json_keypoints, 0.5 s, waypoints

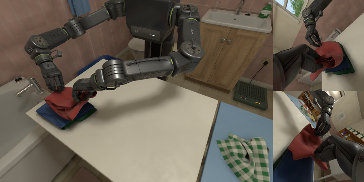R 666 -111 130, 25 26 -93, 18 93 31, 0, tips 10 34 105, 18 42 105, 3 45 106, -11 38 102, -23 40 92. L 656 12 132, 26 -25 -93, -22 92 -31, 5, tips 11 -30 104, 18 -48 106, 4 -49 105, -10 -42 103, -23 -43 92. Base. Camera 860 395 540, -60 -38 -71, -52 85 -2
{"right": {"points": [635.6, -142.1, 241.5, 664.3, -120.1, 126.6, 667.8, -101.5, 132.8], "thumb": [10.4, 34.3, 104.6], "index": [17.6, 42.2, 105.4], "middle": [2.8, 44.6, 105.9], "ring": [-10.9, 38.0, 101.7], "little": [-23.3, 39.5, 92.1]}, "left": {"points": [624.3, 42.7, 243.7, 653.0, 24.2, 127.9, 658.6, 0.7, 135.9], "thumb": [10.9, -30.5, 104.3], "index": [18.5, -48.4, 105.7], "middle": [4.1, -48.6, 105.2], "ring": [-10.4, -42.4, 102.7], "little": [-22.8, -43.2, 91.5]}, "base": [0.0, 0.0, 0.000]}

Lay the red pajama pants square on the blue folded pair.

{"right": {"points": [653.4, -206.0, 221.2, 683.1, -184.6, 106.5, 686.9, -165.9, 112.7], "thumb": [15.2, 56.1, 94.7], "index": [16.1, 31.1, 101.1], "middle": [3.3, 38.4, 102.7], "ring": [-10.9, 37.8, 101.6], "little": [-23.2, 39.5, 92.1]}, "left": {"points": [644.4, -15.7, 223.1, 674.5, -36.0, 108.2, 678.8, -55.0, 114.6], "thumb": [15.1, -52.0, 95.3], "index": [17.0, -36.4, 101.0], "middle": [3.6, -42.8, 102.7], "ring": [-10.4, -42.0, 102.5], "little": [-23.1, -42.7, 91.5]}, "base": [0.1, -0.1, 0.000]}
